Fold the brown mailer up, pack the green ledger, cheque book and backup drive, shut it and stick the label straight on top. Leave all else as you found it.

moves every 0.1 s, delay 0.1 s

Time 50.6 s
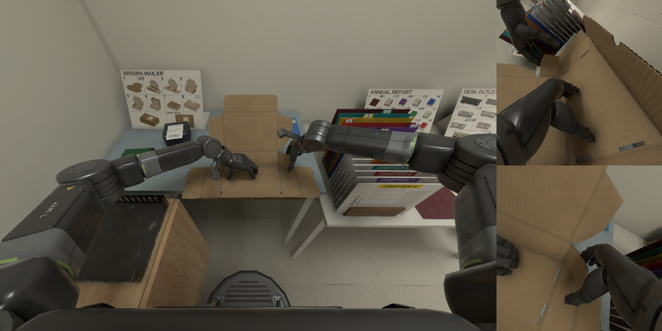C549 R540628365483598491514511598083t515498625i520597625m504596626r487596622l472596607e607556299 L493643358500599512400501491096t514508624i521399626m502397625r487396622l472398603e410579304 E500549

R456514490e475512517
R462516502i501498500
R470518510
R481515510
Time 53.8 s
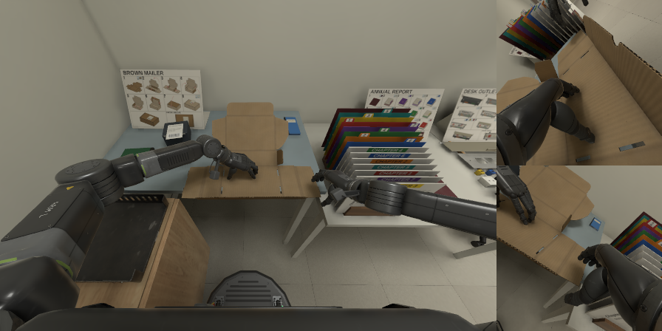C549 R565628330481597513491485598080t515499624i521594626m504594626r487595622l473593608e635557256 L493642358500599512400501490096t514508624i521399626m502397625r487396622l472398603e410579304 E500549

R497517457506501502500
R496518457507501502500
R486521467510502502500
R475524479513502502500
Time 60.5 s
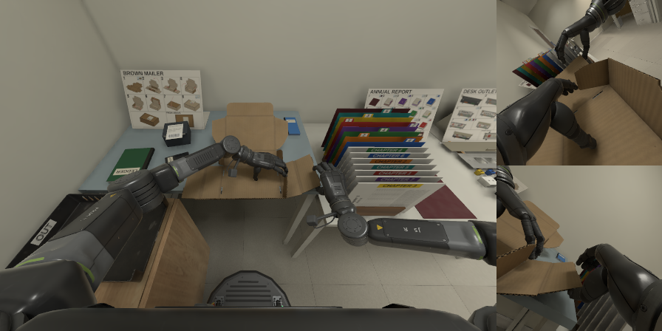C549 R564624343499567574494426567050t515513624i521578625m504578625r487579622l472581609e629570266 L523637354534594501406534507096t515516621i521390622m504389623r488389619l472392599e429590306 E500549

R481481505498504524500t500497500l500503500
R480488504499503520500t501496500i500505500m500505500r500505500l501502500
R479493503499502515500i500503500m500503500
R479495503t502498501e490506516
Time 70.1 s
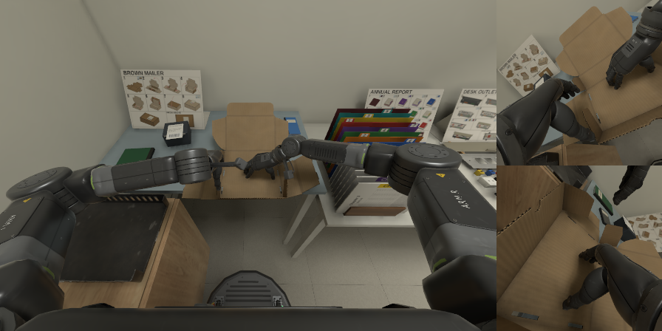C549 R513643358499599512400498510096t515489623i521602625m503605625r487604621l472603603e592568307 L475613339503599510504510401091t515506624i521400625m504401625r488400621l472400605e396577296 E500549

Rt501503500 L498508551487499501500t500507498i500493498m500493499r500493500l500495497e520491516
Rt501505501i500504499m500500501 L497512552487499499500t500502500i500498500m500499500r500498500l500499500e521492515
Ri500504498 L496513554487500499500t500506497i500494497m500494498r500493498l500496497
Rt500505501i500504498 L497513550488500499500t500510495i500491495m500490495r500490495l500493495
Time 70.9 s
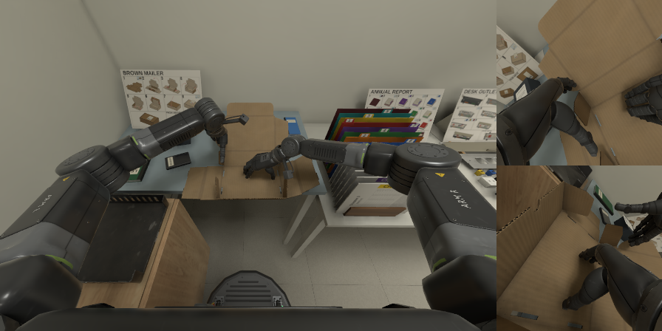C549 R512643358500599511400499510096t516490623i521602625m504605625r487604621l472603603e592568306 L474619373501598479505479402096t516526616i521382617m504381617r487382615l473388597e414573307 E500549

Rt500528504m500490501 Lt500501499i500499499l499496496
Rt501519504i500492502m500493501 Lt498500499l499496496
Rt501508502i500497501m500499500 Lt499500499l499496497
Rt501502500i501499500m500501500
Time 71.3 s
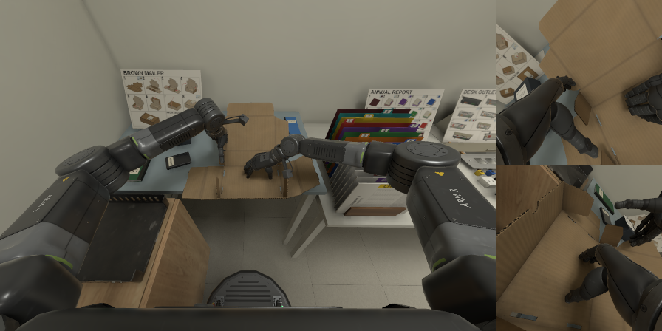C549 R512642358501599511400500510083t514501626i520598627m504599625r487604621l472603603e592567307 L474619373501598480505480402096t516527615i521380615m504379616r487379612l473386595e414573308 E500549

Rt501498500i501501500m500502500 L500501501
Rt501496499i501502499m500503500
Rt501495499i500504499
Rt501494499m500504500
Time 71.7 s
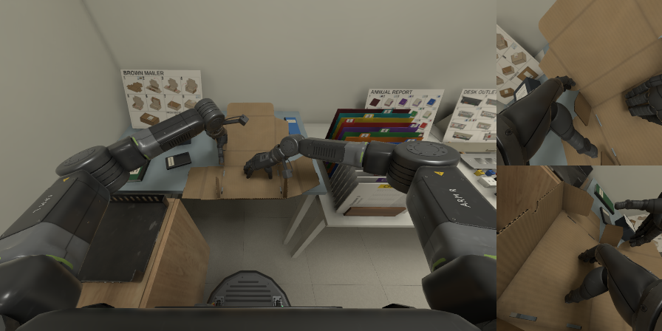C549 R512642358501599511401500510084t514500626i521597627m504599625r487604621l472603603e592567307 L474620373501598480505480402096t515527614i521380615m504379616r487378612l472382592e415573308 E500549

Rt501494499i500504499
Rt501495499i500504499 L501501496499500500500
Rt501495499 L500506489497500500500
R502509497 L500508486496500500500
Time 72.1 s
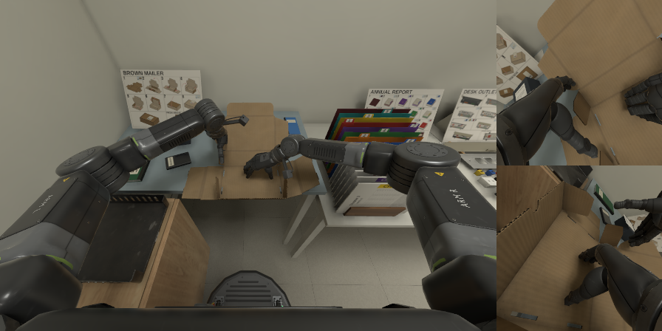C549 R512643358501599511400500510089t514496625i520600626m504600625r487604621l472603603e592568307 L474620372501598479505479402096t515527614i521380615m504379616r487378612l472382592e414573307 E500549

L500507487497500500500
Rm500503501 L500504488
L500501485502500500500
L500499482505500500500
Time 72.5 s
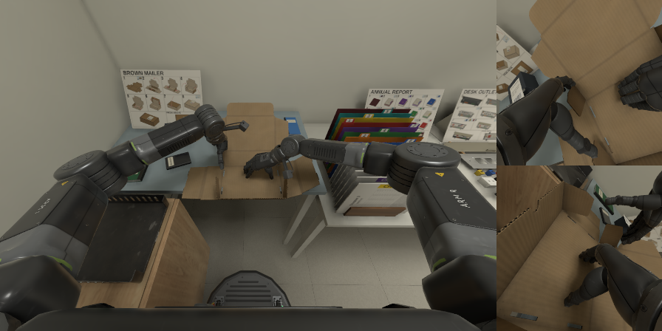C549 R512643358500599511400499510091t514495625i520601626m504600625r487604621l472603603e592568307 L474623366501597476505476403096t515527614i521380615m504378616r487378612l472382592e412575306 E500549

L500499480505500500500m500501500
Rt501497499 L500500480504500500500
L500502481503500500500m500503501e489501494
L500503482503500500500
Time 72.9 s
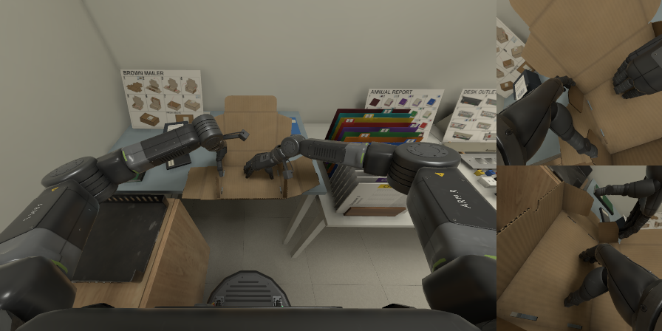C549 R512643358500599511400499510092t514494625i520602626m504600625r487604621l472603603e592568307 L475623359501599483505483402096t515527614i521380615m504377615r487378612l472382592e407577303 E500549

L500504483502500500500m500504502
L500506483
L500508485m500505502
L499511486497500500500
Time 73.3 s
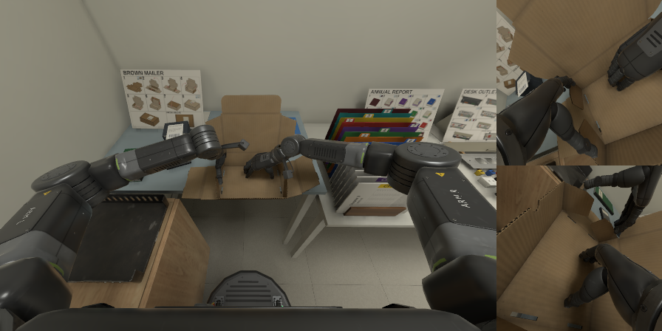C549 R512642358500599512400499510093t513493624i520602625m504600625r487604621l472603603e592568307 L475624352501599488505488401096t515527614i521380615m504377615r487378612l472382592e404577301 E500549

L499512487m500505503
L499512489496500500500m500504503
hold
hold
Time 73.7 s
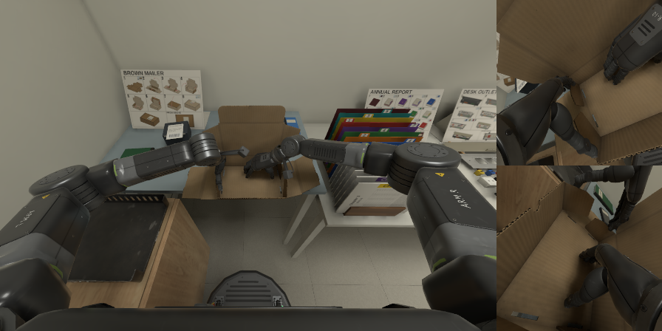C549 R513642359500599512401499510093t513493624i520602625m504601625r487604621l472603603e592568307 L474626348501599488506488401096t515527614i521380615m504378615r487378612l472382592e402579299 E500549

hold
R502495498
R502481498e503483502 Lm501505504
R500468500
R500464497t501498500i501501500m500501500 Lm501505504
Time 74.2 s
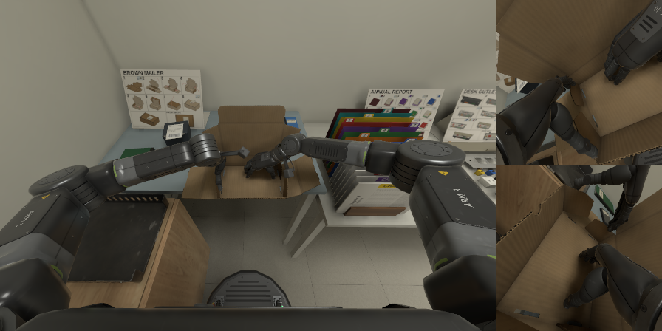C549 R513639358501599511400500510096t514492624i520603625m504603626r487604621l472603603e593565307 L474626348501599489506489401096t515527614i521380615m504379615r487378612l472382592e402579299 E500549

R501461485
R502460474500501500500t500501500i500499500m500498499r500497500l500498501
R500467470501504503500t500506502m500499500e520475489 L500508497
R497477473501507507500t500512503i500497501m500498501r500495500l500496502
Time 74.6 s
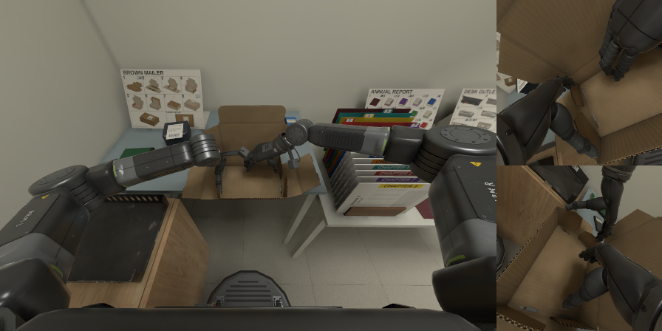C549 R513626354502599511401501510096t515490624i521603625m504604626r487604621l472603603e599555305 L475626348501599489506489401096t515527614i521380615m504379616r487378612l472382592e402579299 E500549

R494487479502511510500t500504500i500500499m500496500r500496500l501500500
R492494482503514512500t500502499i500498499r500494500l501496502
R491497482503515513500i500495499r500494500 Lm501505504
R490497481503514514500t500501499i500497498m500495500r500494500l500493503
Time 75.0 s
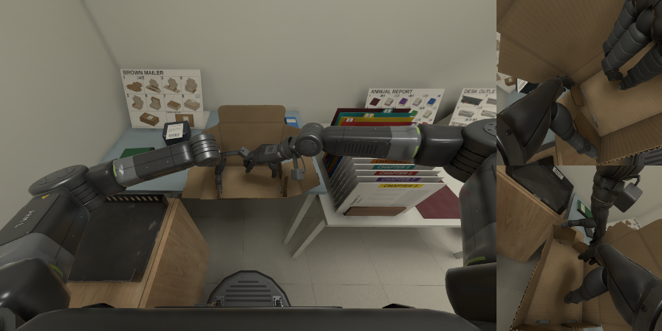C549 R511617343491598515404487525084t515498625i521596627m504599625r487598621l472600605e606550300 L475625348501599489506489401096t515527614i521380615m504378616r487378612l472382592e402579299 E500549

R490497481503514514500t500504500i500498498m500495500r500494500l500493503
R491498482503515514500t500508500i500495499m500493500r500494500l500496502
R492498483504516514500t500505500i500496500m500495500r500494500l500494502
R493498483504516514500t500507500i500494500m500493500r500494500l500492501
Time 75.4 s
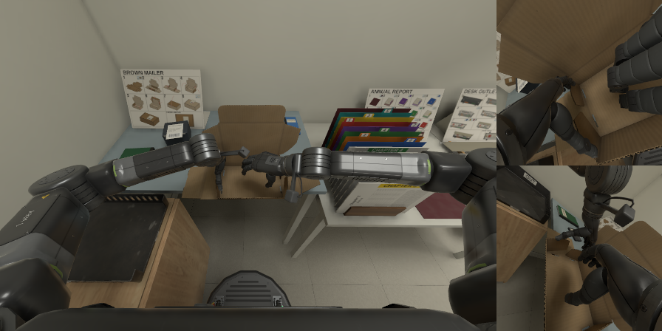C549 R507616335476594523416468543075t515502624i521591626m504593625r487590621l472592608e613563293 L475625348501599489506489401096t515527614i521380615m504378616r487378612l472382592e402579299 E500549

R493498482504515514500m500490500r500495500l500495501 Lm501506503
R491500481504514513500t500505500i500496500m500495500r500495500l500500499
R485512479503510509500t500504500i500496500m500495500r500496500l499503498
R480526479501506504500t500504500i500496500m500497500l499504498
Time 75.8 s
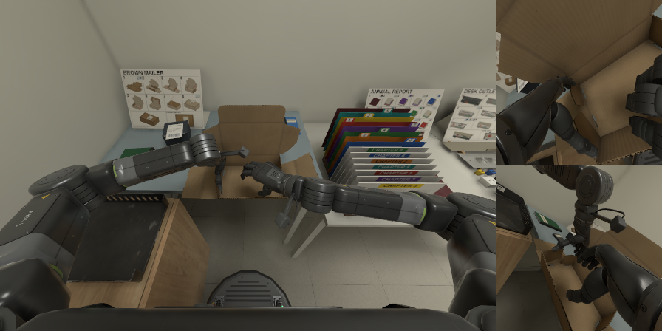C549 R503615327464587534435450557061t515508624i521585626m504584625r487583621l474582611e614585283 L474625348501599489506489401096t515527614i521380615m504378616r487378612l472382592e402579299 E500549

R480537495t500504500i500499500m500498500l499501498
R485538514t500514499i500493500m500496500 Lm501507504
R492521522t500502500i500498500m500499500l499502498e489505505
R497500522t500510499i500493499m500496499l499500499e496492511
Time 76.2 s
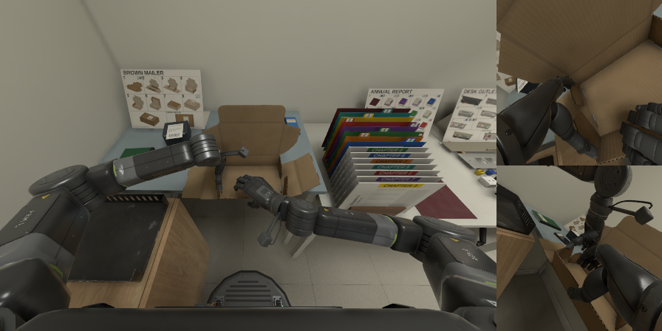C549 R496628325463585537440447560051t515515624i521581626m504581625r487581621l473582610e606600279 L475625348501599489506489401096t515527614i521380615m504378616r487378612l472382592e402579299 E500549

R500491522t500494500i500502500m500501500e498488513
R500492521t499495500l500499500e499490512
R500494514t499493500e499495507 L499512497500500500500
Re500498502 L499515497504500501500
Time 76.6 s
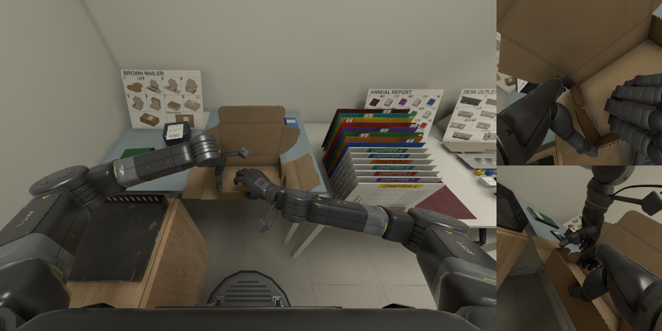C549 R495627334463585537440448560050t516514624i521579626m504580625r487581621l472583609e605597284 L475626348501599489506489401096t515527614i521380615m504378616r487378612l472382592e402579299 E500549

Rt498500500 L499516496507501501500m500507503
L499516496507501500500
L499516497507500500500
Rt500502500 L499516498507500500500
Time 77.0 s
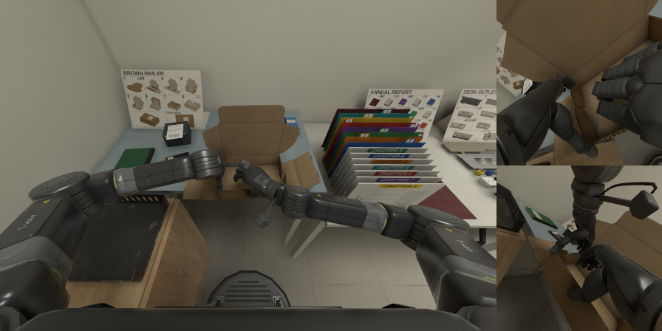C549 R495627335463585537440447560054t515511624i521580626m504580625r487581621l472583609e605596284 L475629348499600504505504400096t515527614i521380615m504378616r487378612l472382592e400582296 E500549

L499513499503500500500
L499510499499500500500
Lm500509503
Lt501500500
Lm500510503
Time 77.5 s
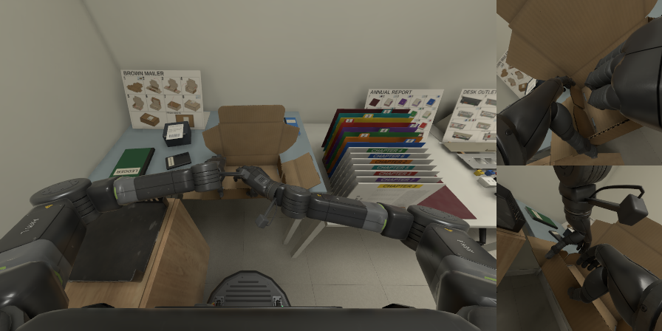C549 R495627335463585537440447560052t515513624i521580626m504580625r487581621l472583609e605596284 L475631347499599513505513401096t515527614i521380615m504377615r487378612l472382592e400585295 E500549

hold
hold
R500501501 Lt501500500m500511504
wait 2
Lm500512504
R500500500 Lt501501500
R506499496
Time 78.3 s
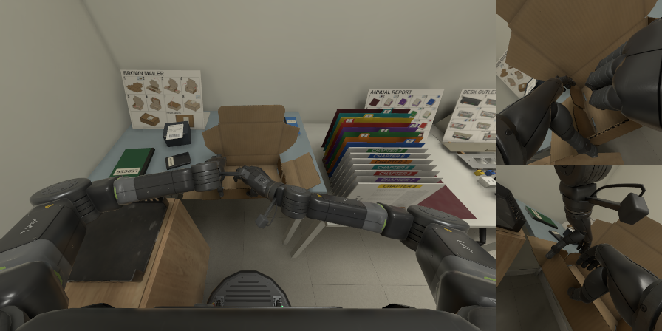C549 R495627335463585537440447560052t515513624i521580626m504580625r487581621l472583609e605596284 L475631348499599513505513401096t515526614i521380615m504377615r487378612l472382592e400585295 E500549

R515496489499501499500 Lm500513505
R523488488496503497500
R524476494493506494500
R527469501491509492500i500501500e514463513
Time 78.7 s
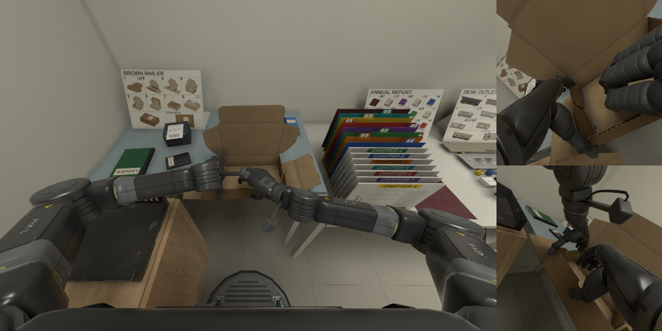C549 R501625332465587536440450562052t515513624i521580626m504580625r487581621l472583609e609593281 L475631348499599513505513401096t515528614i521380615m504378616r487378612l472382592e400585295 E500549

R533469506489509492500 Lm500513504
R542475510489509493500t500499500i500502500m500502500r500502500l500501500
R552481514489508494500 L499509500
R557485516489508494500t500498500i500502500m500502500r500502500l500502500 Lt501499500
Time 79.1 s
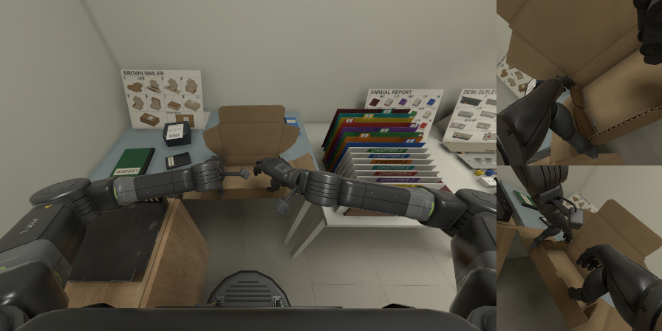C549 R513614332477593528443464574053t515513624i521581626m504580625r487581621l472583609e617578284 L475631348499599513505513401096t515528614i521380615m504379616r487378612l472382592e400585295 E500549

R559486518490508495500
R557488517491507496500t500498500i500502500m500502500r500502500l500502500
R558492518492506496500
R559497517493504497500t501498500i500502500m500502500r500502500 Lt502501500
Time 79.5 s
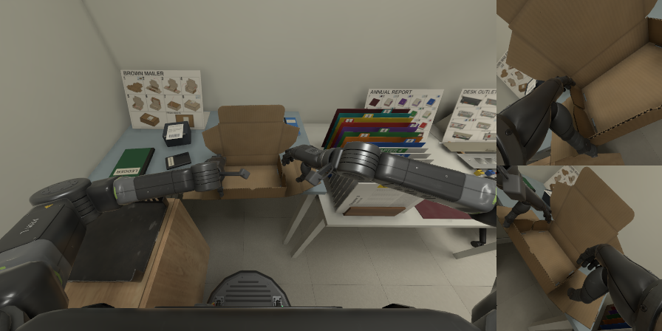C549 R540608339488598515451481585057t514511624i521583626m504583625r487583621l472586609e627565274 L475631348499599513505513401096t515526614i521380615m504380616r487378612l472382592e399585295 E500549

R561501516495503499500l500501500
R555508515497503500500t500497500i500502500m500502500r500502500l501500501
R547518514498502501500t500498500
R532528510498501502500t500498500i500502500m500502500r500502500l500502500
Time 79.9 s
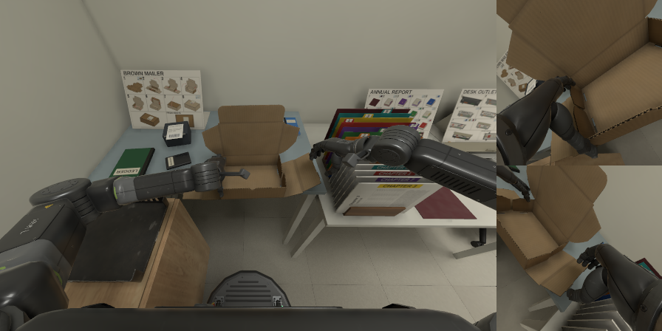C549 R565608346490599508456488589061t515509624i521585626m504585625r487585621l472587609e633560262 L474631348499599513505513401096t515527614i521380615m504380616r487378612l472382592e399585295 E500549

R516538506497501503500 Lm500511505
R504535503498500503500e498505504
R499518502
R499503501 Lm501510504
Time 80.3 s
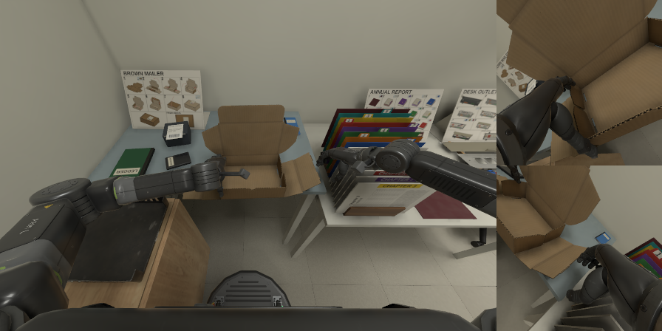C549 R574622348486599505457490590064t515507624i521587626m504587625r487587621l472589609e633562261 L474631348499599514505514401096t515527614i521380615m503380617r487378612l472382592e399585295 E500549

Lt503500500
hold
Lm501509503
hold
R498499502
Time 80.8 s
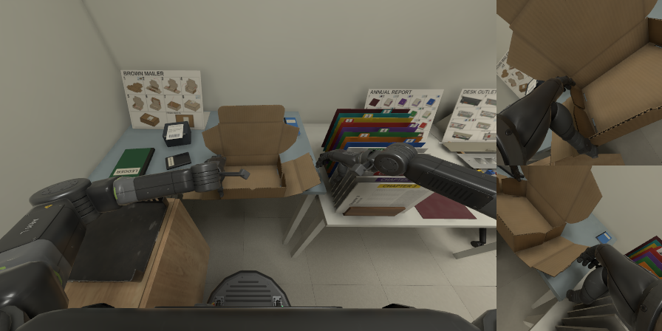C549 R574623348486599505457489590064t515507624i521587626m504587625r487587621l472589609e633562261 L474631348499599514505514401096t515527614i521380615m504380617r487378612l472382592e399585295 E500549

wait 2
Lm501508503
hold
R497500502 Lt501499500
R487502505499499504500
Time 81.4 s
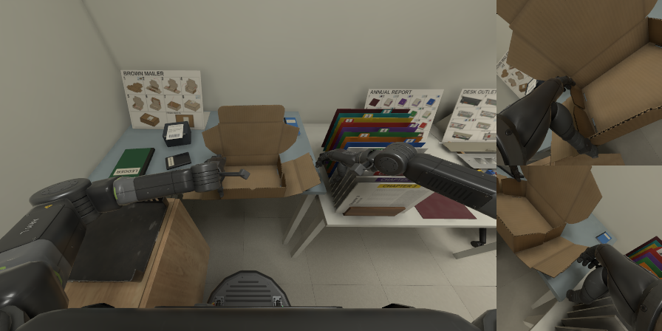C549 R574623348486599505457489590064t515507624i521587626m504587625r487587621l472589609e633562261 L474631348499599514505514401096t516527614i521380615m504380616r487378612l472382592e399585295 E500549

R476503508498498507500 Lt501500500m500508503
R470503510498498509500
R468501508498498508500
R467498506497497506500
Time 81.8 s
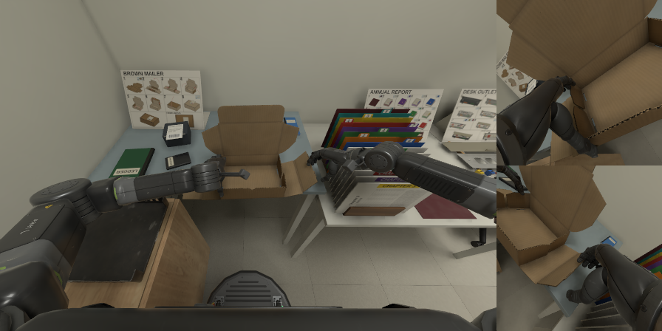C549 R565623351476597503456486589063t515507624i521587626m503584625r487587621l472589609e631564266 L474631348499599514505514401096t515527614i521380615m504379616r487378612l472382592e399585295 E500549

R468493504497496504500m501504501
R469492503498494501500 Lt501500500m501508503
R470493503499492499500i500499499m502504501
R471494505500488495500m502505501
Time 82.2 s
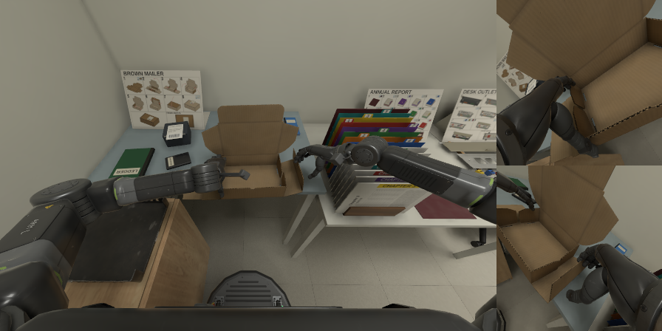C549 R552621352472596499451487586064t515507624i522588626m503584625r487587621l472589609e627566272 L474631348499599514505514401096t517527614i521380615m504379616r487378612l472382592e399585295 E500549

R473496507501484493500 Lt499500500
R476499508502479492500i497497500m503508502
R480502508503475492500m503510502e481501526 Lm500508504
R483504509504471493500i496495500m503512502e480502525 Lt498500500
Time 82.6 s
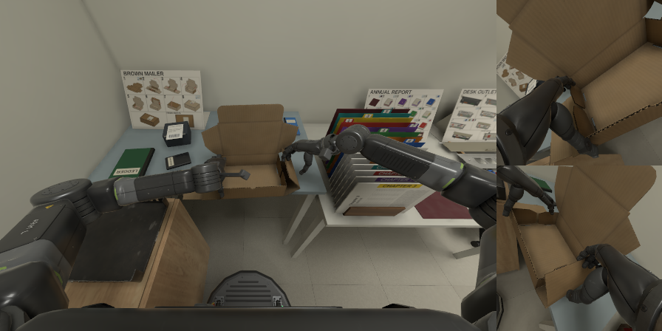C549 R542619355482598496430490571063t515507624i524590625m503580624r487587621l472589609e621567282 L474631348499599514505514401096t516527614i521380615m504379616r487378612l472382592e399585295 E500549

R485505509506469494500t500498500i495494500m503516502r500501500l500501500 Lm500507504
R489509508508469500500m502511501
R492512506509470506500t500497500i499501500m501508500r500502500l500502499
R493514506509471508500i501504500m500505500r500502500 Lt498500500
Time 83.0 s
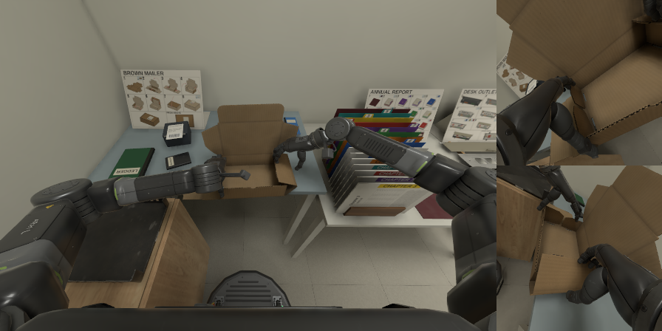C549 R538622358487599499407488533069t515506624i519585625m507594626r487588621l472590609e613570291 L475631347499599515505515401096t516527614i521380615m504379616r487378612l472382592e400585294 E500549

R492514506509472509500i502504500m500502499
R494509504506482506500m499499500l500503499
Rm498495500
Rm498493500 Lt499499500
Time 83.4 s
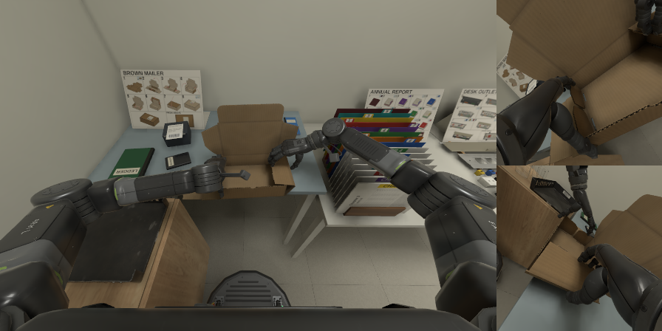C549 R535626359476597503403475502074t515504624i520589625m506597625r487589621l473588609e606578294 L475631347499599515505515401096t515527614i521380615m504379616r487378612l472382592e399585294 E500549

Ri501501501 Lm501506503
R499500500500500500500t500501500i501499501m499498500r500499500l499500500
R496502502501498503500
R493503503501497506500t500508500i500495500m500499500r500495500l500496500 Lt500501500
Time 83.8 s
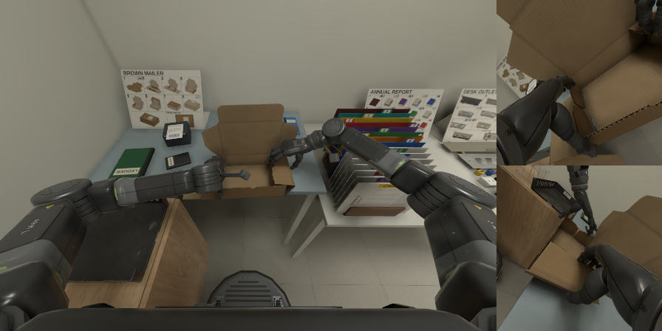C549 R535626360475597503403475501071t515504624i521589626m504592625r487589621l472590609e606579294 L475631348499599515505515401096t514526614i521380615m504379616r487378612l472382592e399585294 E500549

R491503503501497507500t501522499i500489500m500495500
R491503503501498506500t502536495i499482498m500491499
R492502503501499505500t502539493i499479498m500490499l499502499
R492504502501499503500t502540492i499476497m500488499 Lt501500500
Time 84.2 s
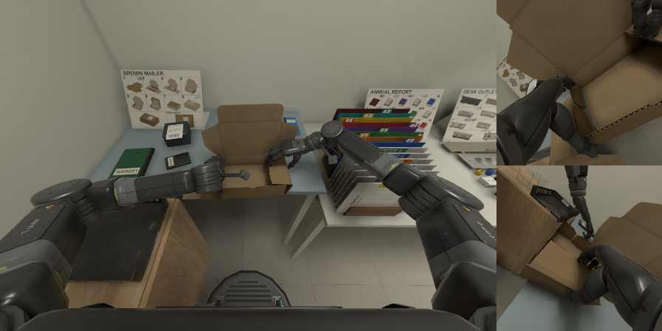C549 R532626361466594504406466496066t515508624i521588626m504591625r487585621l474583611e603582295 L474631348499599515506515401096t514527614i521380615m504378616r487378612l472382592e399585294 E500549

R493508501500499498500i499474497m500490499r500498500l499502498
R494509501499500492500t502525491i500482496m500486498r500494500l499497498
R496509501499500487500t501513496i500488498m500489499r500489500l500491499e495488510 Lm501510504
R497512500499500485500t500505499i500493499m500495500 Lm501511504
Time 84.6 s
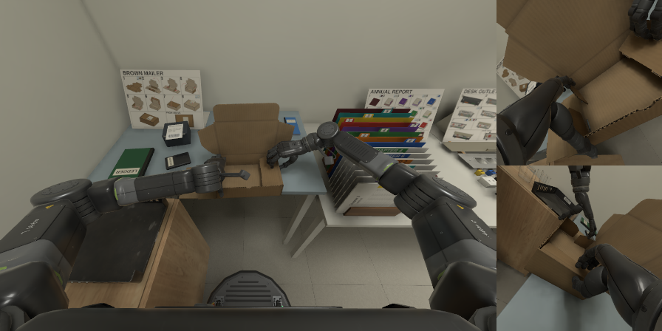C549 R530629361469595504405469496023t516536621i521570624m504577624r487583621l473583610e601582295 L474631348499599515505515401096t515527614i521380615m504376615r487378612l472382592e399585294 E500549

R498513500499500487500t500500501i500499500m500505501r500501500l500501501 Lm501512504
R499515500499500488500t498487504i500503501m500501502r500499500l500499500 Lm501513505
R502514500499500490500t499492503i500502501m500501501r500493500l500493499
R505510500499501491500t500500501i500495499m500497500r500490500l500491499 Lm501514505
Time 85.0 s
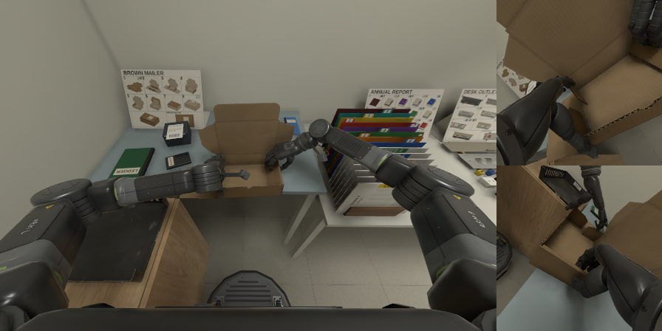C549 R531633361488599502401488496027t515531623i521573625m504574625r487576621l473577610e600578299 L475631348499599515505515401096t515528614i521380615m504376615r487378612l472382592e400585294 E500549

R507507501499502493500t500503499i500495499 Lt500499500m501514505
R507505501499502494500t500504499i500495500r500499500l500498500 Lm501515505
R507505501499500495500t500503499i500496500m500498500r500498500l500498500
R507505501499499496500t500504499i500495499l500499500 Lt499501500
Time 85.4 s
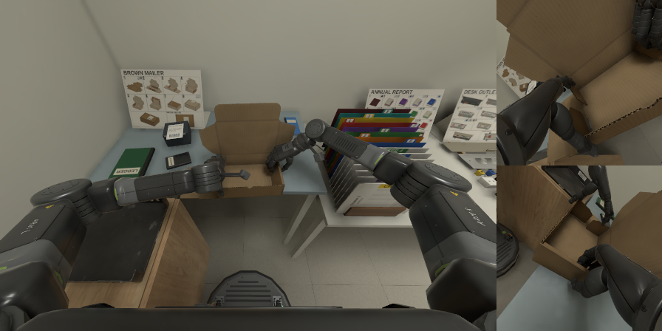C549 R533635361496600501400496497024t515532623i521571625m504572625r487571622l473569609e599577301 L475631348499599515505515401096t516526615i521380615m505377615r487378612l472382592e400585294 E500549

R507505501499498497500t501504499i500494499r501498500 Lm500515505
R507505501500498498500t500504499i500493499m500498500
R507504501500498498500t500504499i499493499m500497499r500498499l500499500 Lt499500500
R508504501499498498500t500505499i499492499 Lt498500500m500514505
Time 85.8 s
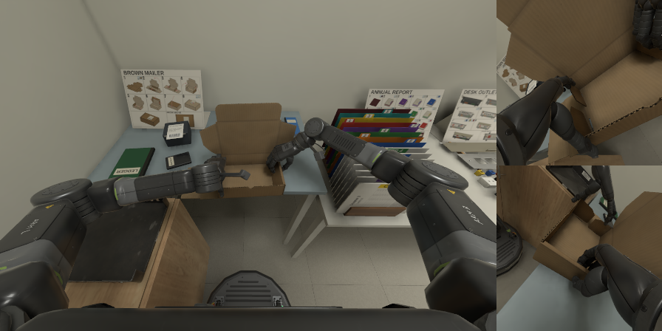C549 R533635362498600501400498494019t516537622i521571625m504572625r488570622l472569609e598576302 L475631348499599515505515401096t516527614i521380615m504379615r487378612l472382592e400585294 E500549

Rt501505498i499491498m500496499
Rt501506498i500490498 Lt498499500
Rt501507498
Rt501508498i500489498m500496500
Rt501509497m500496499 Lm500513506
Rt501509496i500488497m500495499r501498500
Rt501510496i500487497
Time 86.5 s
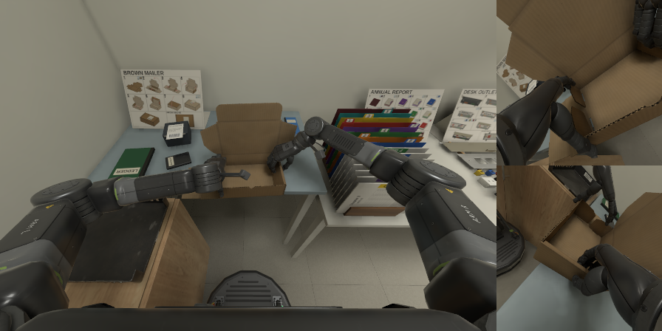C549 R534635362498600500400498492017t516538622i521570625m504571625r487570621l472568609e597576302 L475631348499599515505515401096t514527614i521380615m504379616r487378612l472382592e400585294 E500549

Rt501511496
Rt501512495i499486497m500494499r500497500 Lt500499500
Rt501513495 Lm501513504
R505503501500500500500t501514494i499485496m500494498 Lt500501500
R504502501500501502500t501515493r500496499 Lt500503499m501512504
R504501501500501502500t502518493i500483496m501492498l500499500
R503500502500501502500t502519492i500482495l500498500 Lt500502499
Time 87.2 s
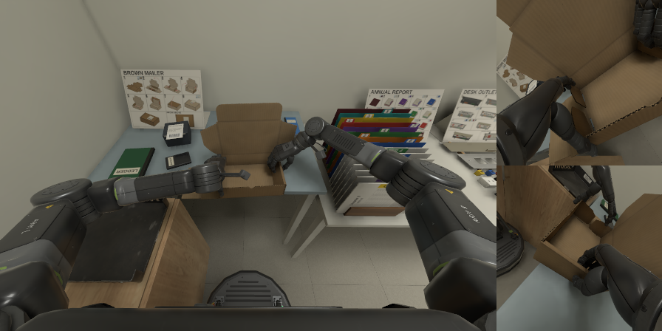C549 R534635362496600500400496492016t516538621i521569625m504570625r487569622l472568609e597577302 L475631348499599515505515401096t515526615i521380615m504380617r487378612l472382592e400585294 E500549

R502499502500501503500t502520491 Lm500512503
R501499501500501503500t502522490i499481494m500491497r501496499l500498500
R501498501500500503500t502523489m500491497 Lt501500500m500511503
R500497501500500503500 Lt501499500
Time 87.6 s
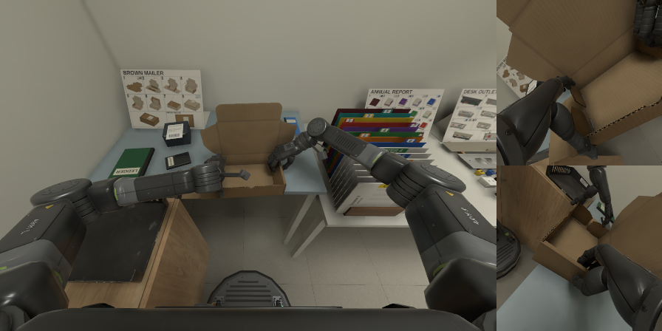C549 R533635362492600500401492493015t516539622i522569625m504569625r488569622l472566609e597578301 L475631348499599515505515401096t515528614i521380615m504380616r487378612l472382592e400585294 E500549

Rt502525488i499480494m500491497r500496499l500499500
Rt503526487m500491497
Rt503527486i499479493r500496499
hold
Lm501511505
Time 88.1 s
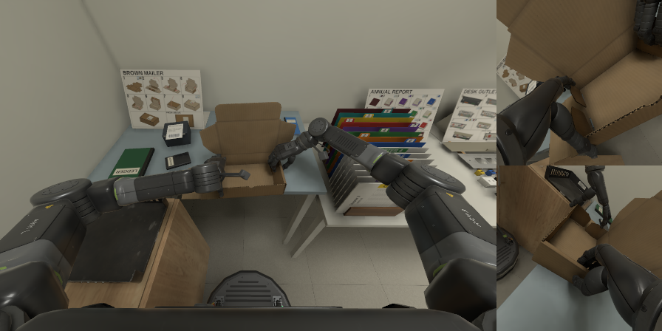C549 R533634362489599499401489493014t516539622i522567625m504568625r488568621l472565609e597578301 L475631348499599515505515401096t514527614i521380615m504380616r487378612l472382592e399585294 E500549

Lt501500500
R500499500500500502500m500491497l501498500 Lm501510505
R500499500500500504500
R500499500499501505500 Lt501500500
R500499500499501505500
R500499500500500506500
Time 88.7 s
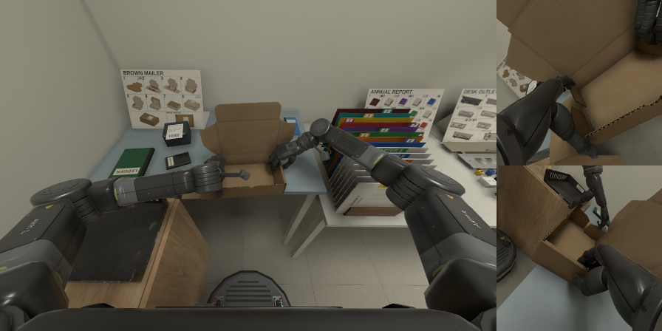C549 R533634362485599499401485493014t516539622i522567625m504568625r488568621l472565610e597579300 L475631348499599515505515401096t515527614i521380615m504379616r487378612l472382592e399585294 E500549

R500499500500500506500 Lm501510504
R500499500499501506500
R500498501500501505500
R500498500500500504500r500496499l500496499
